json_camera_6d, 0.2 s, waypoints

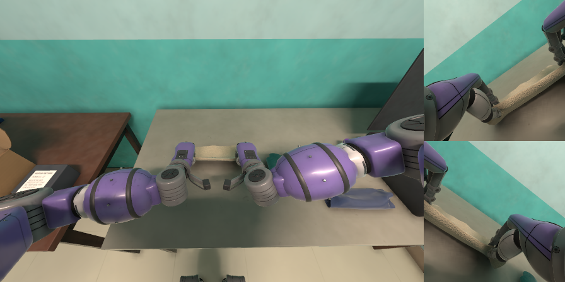R 106 64 558, 0 28 96, 0 -96 28, 0, tips 15 36 125, 22 51 126, 4 50 125, -12 47 122. L -79 63 559, 0 28 96, 0 96 -28, 1, tips 15 -35 125, 21 -51 126, 4 -50 126, -12 -47 122. Base. Head 0 49. Camera 520, 0 -66 -75
{"right": {"position": [0.106, 0.064, 0.558], "rotation": [-1.000, 0.000, 0.002, 0.001, -0.960, 0.279], "gripper": 0.000, "thumb": [0.015, 0.036, 0.125], "index": [0.022, 0.051, 0.126], "middle": [0.004, 0.050, 0.125], "ring": [-0.012, 0.047, 0.122]}, "left": {"position": [-0.079, 0.063, 0.559], "rotation": [1.000, -0.001, -0.002, 0.001, 0.960, -0.280], "gripper": 0.001, "thumb": [0.015, -0.035, 0.125], "index": [0.021, -0.051, 0.126], "middle": [0.004, -0.050, 0.126], "ring": [-0.012, -0.047, 0.122]}, "base": [0.000, 0.000, 0.000], "head": [0.001, 0.852]}

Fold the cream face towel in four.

{"right": {"position": [0.106, 0.076, 0.561], "rotation": [-1.000, 0.000, 0.002, 0.000, -0.960, 0.279], "gripper": 0.000, "thumb": [0.019, 0.068, 0.111], "index": [0.019, 0.033, 0.117], "middle": [0.005, 0.042, 0.121], "ring": [-0.012, 0.047, 0.122]}, "left": {"position": [-0.080, 0.076, 0.561], "rotation": [1.000, -0.001, -0.002, 0.000, 0.960, -0.280], "gripper": 0.000, "thumb": [0.019, -0.065, 0.112], "index": [0.019, -0.031, 0.117], "middle": [0.005, -0.040, 0.121], "ring": [-0.012, -0.048, 0.122]}, "base": [0.000, 0.000, 0.000], "head": [0.002, 0.851]}
